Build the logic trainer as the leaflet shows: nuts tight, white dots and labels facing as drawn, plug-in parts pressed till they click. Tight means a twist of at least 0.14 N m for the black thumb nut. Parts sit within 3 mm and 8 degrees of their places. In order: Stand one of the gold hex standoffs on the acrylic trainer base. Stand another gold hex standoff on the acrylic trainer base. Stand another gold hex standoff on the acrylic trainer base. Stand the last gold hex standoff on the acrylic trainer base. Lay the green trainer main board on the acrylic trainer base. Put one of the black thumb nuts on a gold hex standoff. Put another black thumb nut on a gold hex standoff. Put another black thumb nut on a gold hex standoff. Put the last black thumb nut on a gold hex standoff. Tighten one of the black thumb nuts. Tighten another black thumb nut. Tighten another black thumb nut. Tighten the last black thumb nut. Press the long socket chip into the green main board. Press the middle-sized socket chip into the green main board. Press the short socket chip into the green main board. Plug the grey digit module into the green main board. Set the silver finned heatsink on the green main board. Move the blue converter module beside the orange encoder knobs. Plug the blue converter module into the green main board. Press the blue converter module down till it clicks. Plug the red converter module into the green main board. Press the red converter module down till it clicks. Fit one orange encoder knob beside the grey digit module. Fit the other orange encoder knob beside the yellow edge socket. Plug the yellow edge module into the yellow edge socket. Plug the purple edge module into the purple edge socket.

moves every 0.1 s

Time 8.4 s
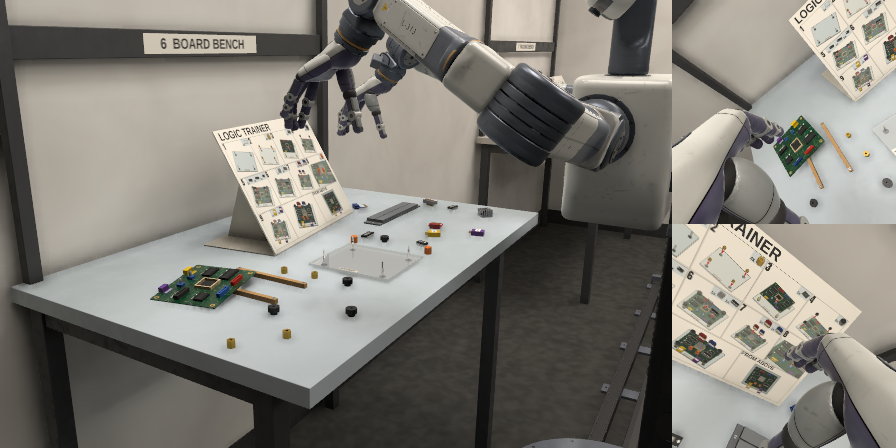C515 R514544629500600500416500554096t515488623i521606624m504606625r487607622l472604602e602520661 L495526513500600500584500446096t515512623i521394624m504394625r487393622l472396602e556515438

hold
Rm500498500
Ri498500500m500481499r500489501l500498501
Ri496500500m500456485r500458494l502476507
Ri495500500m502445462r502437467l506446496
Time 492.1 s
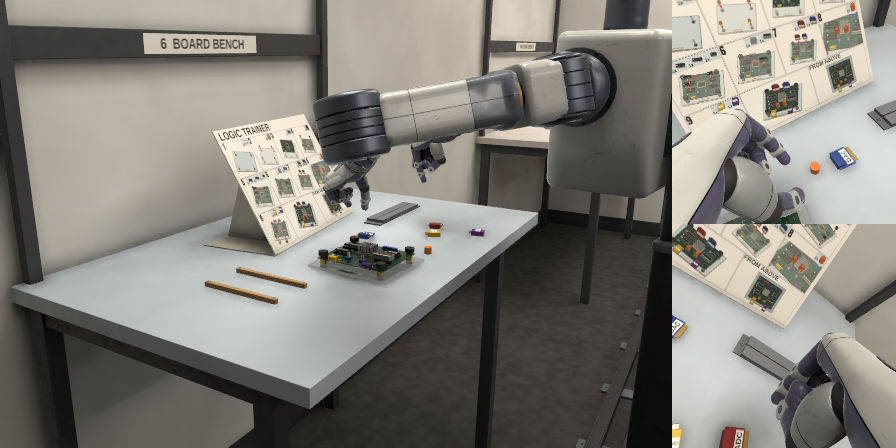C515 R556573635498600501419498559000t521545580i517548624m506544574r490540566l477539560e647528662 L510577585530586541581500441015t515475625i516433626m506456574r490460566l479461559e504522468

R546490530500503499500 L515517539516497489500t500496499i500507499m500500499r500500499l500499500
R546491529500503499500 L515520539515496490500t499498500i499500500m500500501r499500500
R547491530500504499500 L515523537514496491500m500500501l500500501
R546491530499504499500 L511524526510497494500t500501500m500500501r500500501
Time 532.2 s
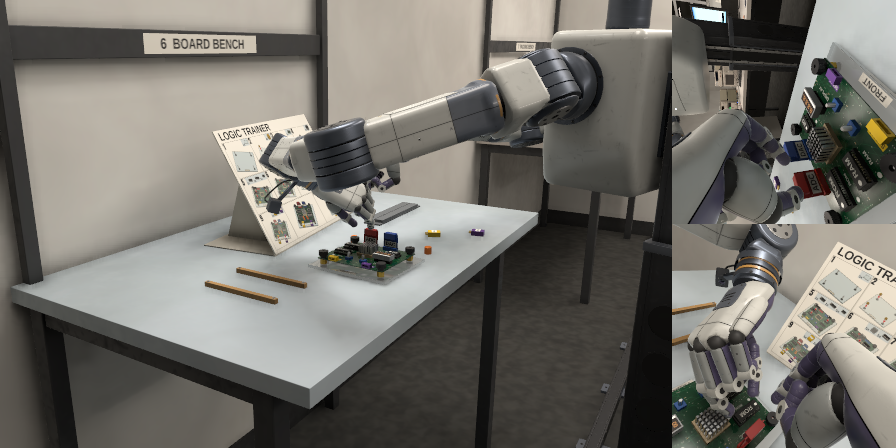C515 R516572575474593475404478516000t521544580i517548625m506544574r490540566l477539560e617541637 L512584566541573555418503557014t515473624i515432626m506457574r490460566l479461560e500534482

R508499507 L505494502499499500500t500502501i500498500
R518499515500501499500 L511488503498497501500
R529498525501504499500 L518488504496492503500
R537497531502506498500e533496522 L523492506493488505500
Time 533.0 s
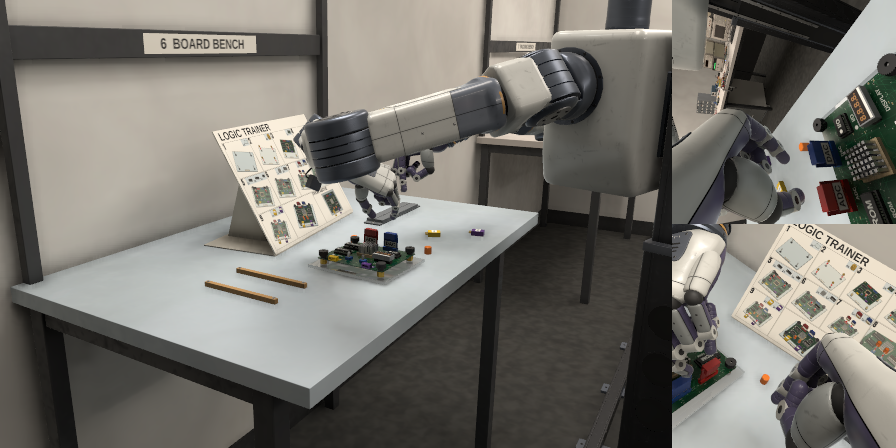C515 R540570596476595482406481528000t521544580i517548625m506544574r490540566l477539560e639539650 L524579569519585549405503532017t515475625i515431626m506456574r490460566l479461560e501530477

R542496536503509495500 L520499506490484503500
R542496536503510495500 L520499506489485503500
R543496537503511495500 L520500506489484502500
R543497537502510495500e545486508 L519500506489484501500
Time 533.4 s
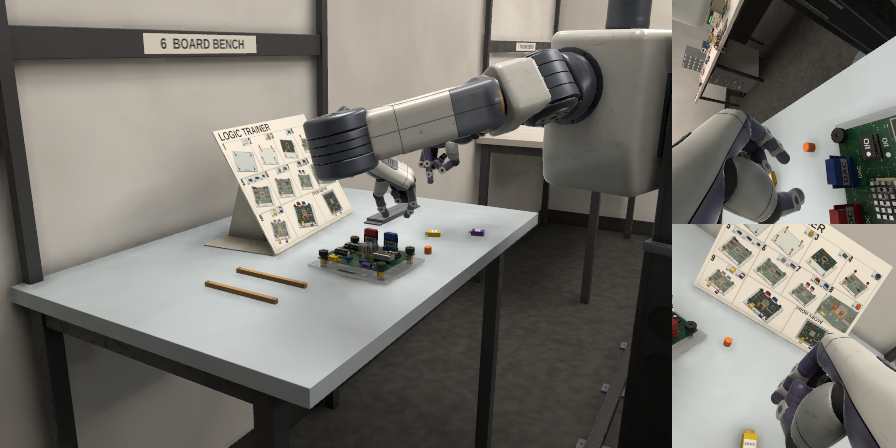C515 R557569611479597489410485541000t521544580i517548625m506544574r490540566l477539560e656535656 L532579571505592538400502510017t515475625i515431626m506456574r490460566l479461560e500529479

R542497536502510495500e544484506 L518501506489484500500
R542496536502510495500 L518502507489484500500
R542496536502510494500 L519504507489484500500
R542496537502511494500 L518505507489484499500e497501515
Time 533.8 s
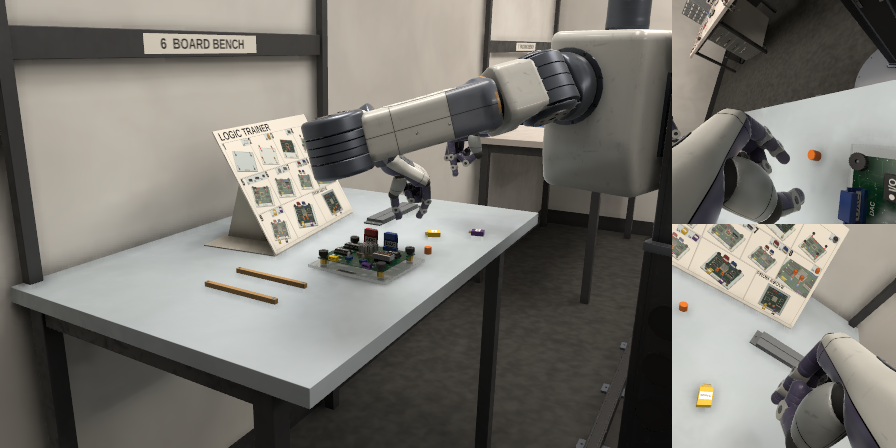C515 R574567626485599494416490553000t521544580i517548625m506544574r490540566l477539560e675530657 L539580574498597524401501487017t515475625i515431626m506456574r490460566l479461560e499531483

R542497536501510495500 L517508506489484498500
R542496537501510495500 L516511506489484498500
R542496537501510495500 L513515505489485497500
R542497537501510495500e542484486 L509517504490486497500
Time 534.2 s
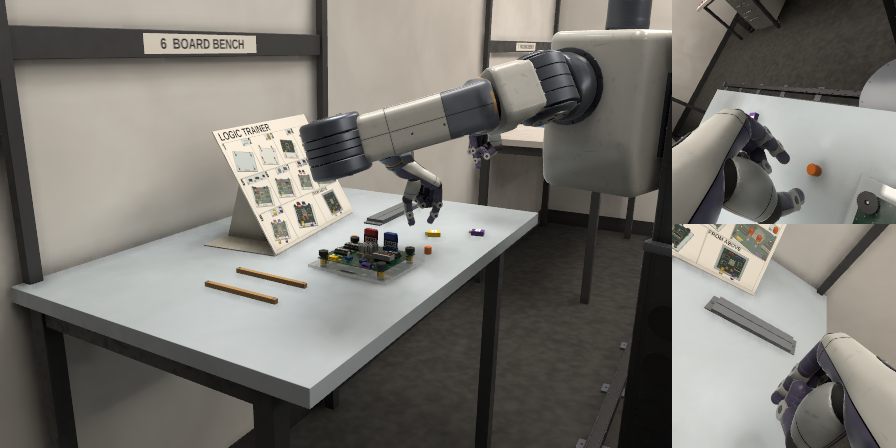C515 R592566641491600498424494564000t521544580i517548625m506544574r490540566l477539560e694524654 L545585576498600508406500465017t515475625i515431626m506456574r490460566l479461560e498532489

R543497537501509495500e542483483 L504519502493489497500
R542496536501508495500e538484482 L501517500496493498500
R541496535501508495500 L500511500
R537497533500507496500 L500504500
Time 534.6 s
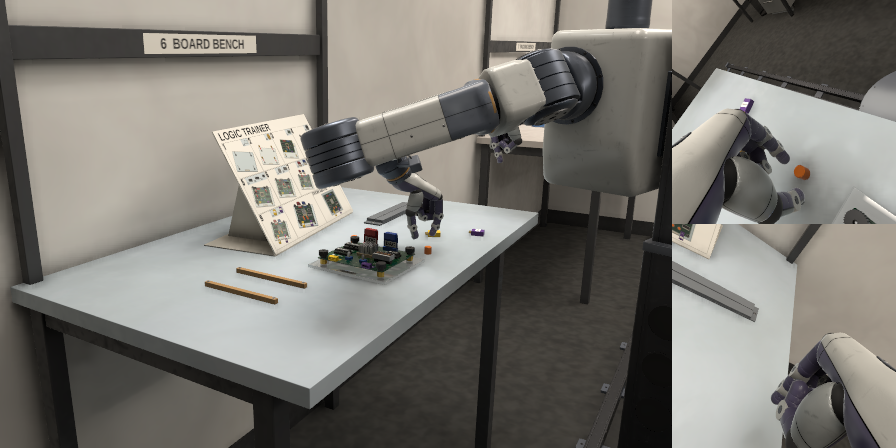C515 R609564657497600500432498573000t521544580i517548625m506544574r490540566l477539560e711518647 L546591576500600500411500455017t515475625i515431626m506456574r490460566l479461560e499535491

R530497527500505497500
R523499520500504498500
R513499511
hold
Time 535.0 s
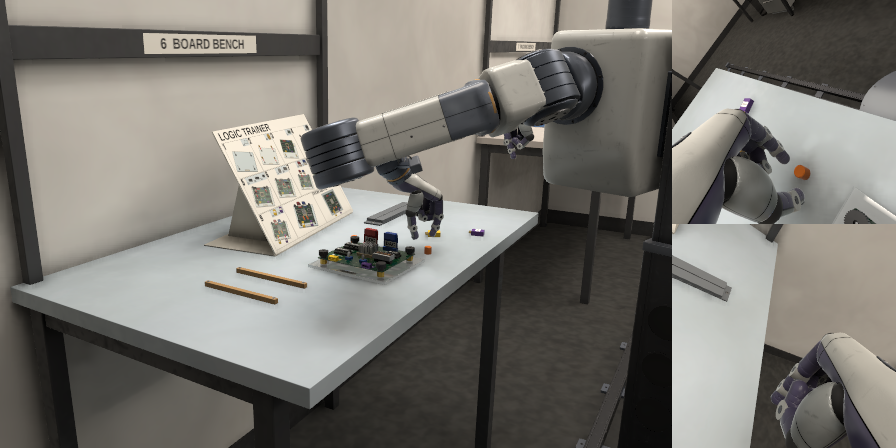C515 R619564665500600500436500577000t521544580i517548625m506544574r490540566l477539560e718515642 L546591576500600500411500455017t515475625i515431626m506456574r490460566l479461560e499535491

hold
hold
L503505502
L507510504
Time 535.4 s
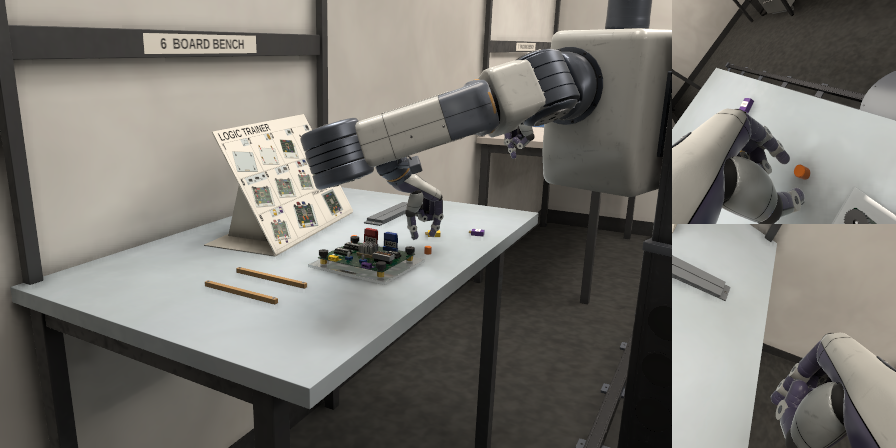C515 R619563665500600500436500577000t521544580i517548625m506544574r490540566l477539560e718515642 L547592576500600500411500455017t515475625i515431626m506456574r490460566l479461560e499535491

L508514504499499500500
L506515503
L503516501
L501514500
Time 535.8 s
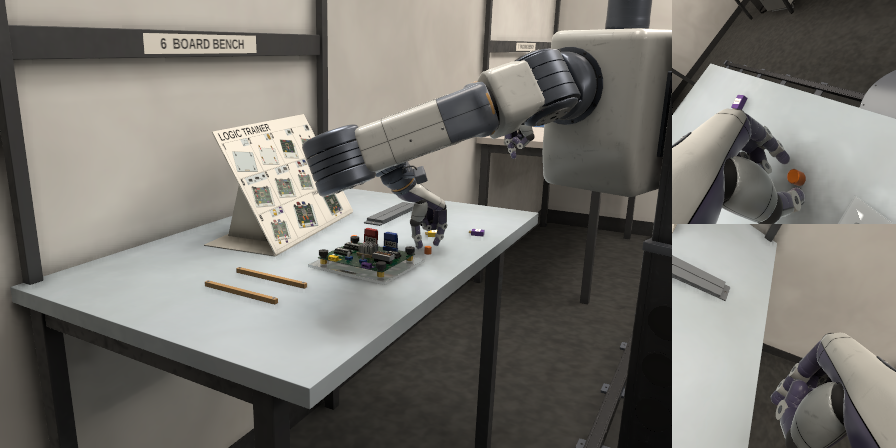C515 R619564666500600500436500577000t521544580i517548625m506544574r490540566l477539560e718515642 L549598577500600499411500454017t515475625i515431626m506456574r490460566l479461560e500538493

L500509500
hold
hold
hold
Lt500493500i500506500
